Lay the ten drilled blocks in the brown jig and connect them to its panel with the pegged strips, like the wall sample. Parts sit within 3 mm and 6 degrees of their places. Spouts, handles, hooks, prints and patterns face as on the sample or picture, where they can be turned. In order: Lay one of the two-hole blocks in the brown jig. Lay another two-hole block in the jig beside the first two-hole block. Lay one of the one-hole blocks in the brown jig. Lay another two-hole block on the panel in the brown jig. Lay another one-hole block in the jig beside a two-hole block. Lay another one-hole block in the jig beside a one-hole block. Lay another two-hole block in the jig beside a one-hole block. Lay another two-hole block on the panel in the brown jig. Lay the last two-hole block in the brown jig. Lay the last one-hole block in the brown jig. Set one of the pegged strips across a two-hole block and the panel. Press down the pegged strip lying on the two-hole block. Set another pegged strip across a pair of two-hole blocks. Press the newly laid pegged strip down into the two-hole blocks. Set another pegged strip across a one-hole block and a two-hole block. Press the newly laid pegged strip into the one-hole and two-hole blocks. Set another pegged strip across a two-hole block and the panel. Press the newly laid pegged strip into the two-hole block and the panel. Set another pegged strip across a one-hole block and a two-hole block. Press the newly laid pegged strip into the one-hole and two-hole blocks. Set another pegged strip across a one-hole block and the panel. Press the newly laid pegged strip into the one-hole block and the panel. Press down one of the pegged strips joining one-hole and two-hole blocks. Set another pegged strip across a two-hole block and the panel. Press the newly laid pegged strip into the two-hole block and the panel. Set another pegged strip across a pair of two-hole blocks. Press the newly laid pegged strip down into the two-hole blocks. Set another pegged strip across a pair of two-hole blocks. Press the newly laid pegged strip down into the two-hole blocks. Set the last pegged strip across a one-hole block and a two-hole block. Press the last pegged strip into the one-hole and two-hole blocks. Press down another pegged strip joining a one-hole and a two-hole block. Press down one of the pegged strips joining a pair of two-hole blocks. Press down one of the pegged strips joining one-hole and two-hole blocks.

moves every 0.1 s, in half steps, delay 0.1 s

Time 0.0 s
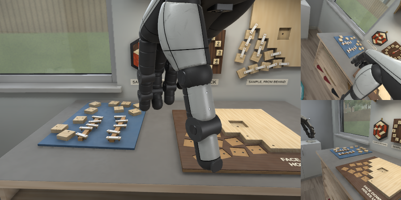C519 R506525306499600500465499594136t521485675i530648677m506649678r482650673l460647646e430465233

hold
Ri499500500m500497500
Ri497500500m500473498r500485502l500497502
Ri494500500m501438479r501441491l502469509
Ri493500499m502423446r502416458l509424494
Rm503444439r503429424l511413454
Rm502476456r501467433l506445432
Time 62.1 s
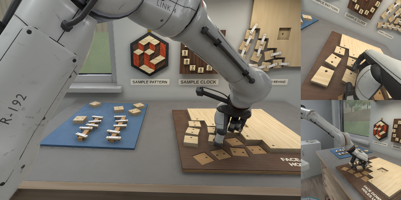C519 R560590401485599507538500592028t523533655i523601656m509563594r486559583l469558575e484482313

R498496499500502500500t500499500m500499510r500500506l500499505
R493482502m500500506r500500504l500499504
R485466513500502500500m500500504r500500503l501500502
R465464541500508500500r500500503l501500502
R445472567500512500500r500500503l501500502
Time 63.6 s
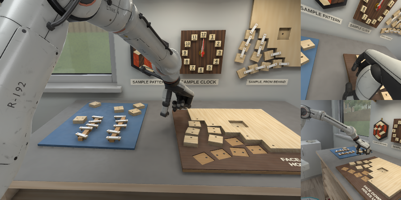C519 R520583448487599509564501577028t523532655i523601656m509561605r486558593l469556584e466481328

R428498583503514500500
R426498585501514498500
R428498583501516498500
R428496583501516498500
R428498583501514498500
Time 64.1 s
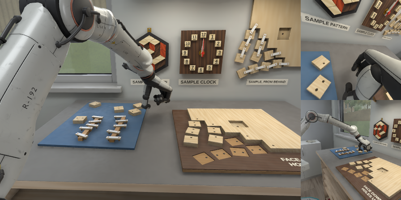C519 R501583471489599511574501567028t523532655i523601656m509561605r486558593l469556584e459489342

R428498583503514500500
R433502579502514501500
R440506570500512500500
R457514548501510498500
R473518527
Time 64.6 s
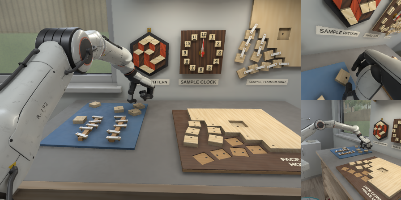C519 R482585493491599512583501556028t523532655i523601656m509561605r486558593l469556584e451510361

R490510510503502500500
R499502502
hold
hold
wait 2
R501496496
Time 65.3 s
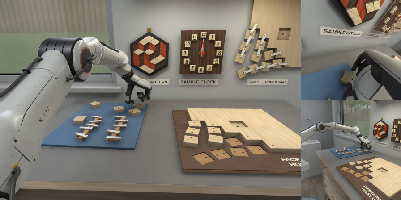C519 R481587495491599513583500555028t523532655i523601656m509561605r486558593l469556584e450512362

hold
hold
R500498497
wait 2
R504504501
R509512502
R507516501502502501500
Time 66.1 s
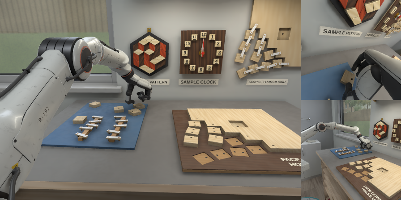C519 R482587495491599513583500555028t523532655i523601656m509561605r486558593l469556584e451513362

R503510500
R500508497
R500508497
hold
hold
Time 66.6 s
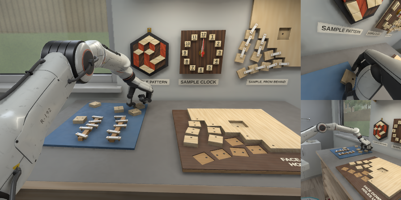C519 R483591495491599513584500555028t523532655i523601656m509561605r486558593l469556584e451513363

Rt501505500i500497500
Rt501508500i500495500
Rt501507500
Rt500500499i500499500
Rt500503498i501496498m500500499r500500499l501500499
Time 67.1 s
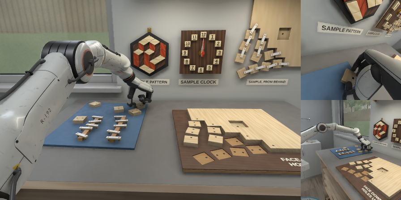C519 R483591496491599514584500555023t524536655i523600657m509561605r486558593l469556584e451513363

Rt500506497i501492497m500500495r500500496l501501496
Rt500509498i501491497
Rm500500495r500500496l501501496
Rm500500496r500500496l501501497
Rt501509497m500500496r500500496l501501497
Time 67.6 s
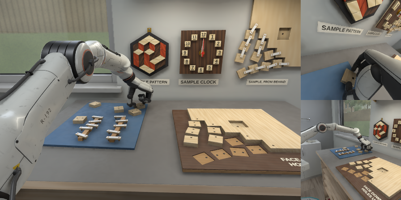C519 R483591496491599513584500555024t524535655i523599657m509562600r486558589l470557580e451513363

Rm500500496r500501496l500501497
R500496497m500500496r500501496l500500497
R500482497m500500496r499501496l500500497
R503464492500498500500m500500496r499501496l500501497
R521448476500490500500
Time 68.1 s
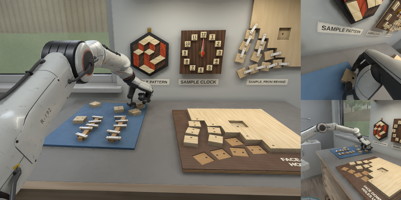C519 R483590496491599513584500555024t524535655i523599657m509562593r486558583l470558575e451513363

R542448456500480500500m500501497r500502498l500501498
R561460438500474500500
R572476427500474500500t500509497m500502498r500502498
R576490422500474500500
R577496421500472500500
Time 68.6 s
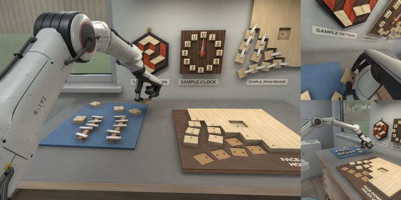C519 R495580484490599512573500568024t524535655i523599657m509563589r486560580l469559572e457498351

R576498422500474503500
R576498425500474503500
R578498424500474500500
R575496424500474500500
R573496423499472502500
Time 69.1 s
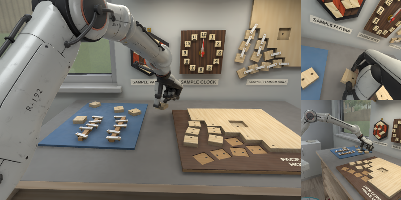C519 R517580462487599509551499586025t524535655i523599657m509564589r486561579l469559572e469487336

R576498422499472502500
R574500425499474502500
R574498425500474500500
R574498425500472500500
R576500422499472502500
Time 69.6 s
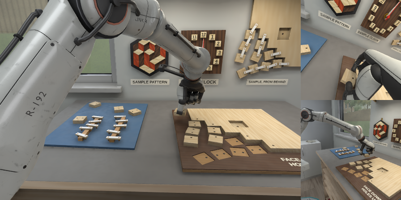C519 R538579442485599506528498596025t524535655i523599657m509564589r486561579l469559572e480488329

R572500424499474502500
R574498421499472502500
R573498423499472502500
R574500425497474500500
R572502427498474499500
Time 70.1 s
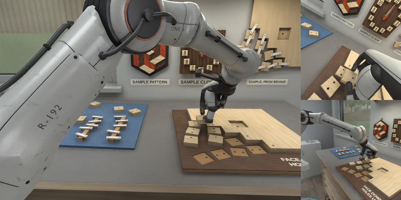C519 R558579421484599502503498600025t524535655i523599657m509564589r486561579l469559572e495496324

R572502427498474499500
R568506429497474500500
R558510439499478502500
R539520457499484502500
R523522474497490500500
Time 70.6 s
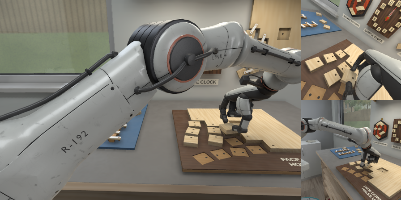C519 R575580405485599500482497598025t524535655i523599657m509564589r486561579l469559572e507508322

R506516492497494500500
R500504497
hold
hold
hold
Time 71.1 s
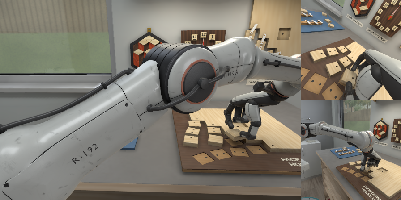C519 R578584402484599498477498597025t524535655i523599657m509564589r486561579l469559572e511514322

hold
R497500500
hold
R496500499
hold
hold
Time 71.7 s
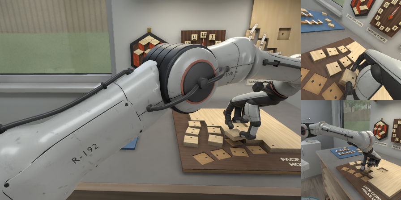C519 R578584402484599498477498597025t524535655i523599657m509564589r486561579l469559572e511514322

hold
R500512500498500503500
R499524502496500505500
R499526502
R497514500
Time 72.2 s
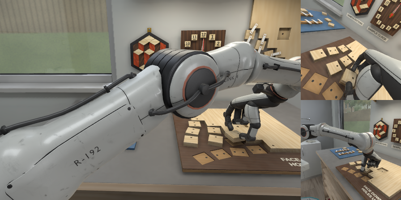C519 R578587402482598496477500597025t524535655i523599657m509564589r486561579l469559572e512518323

R497508498
R498508499
hold
hold
hold
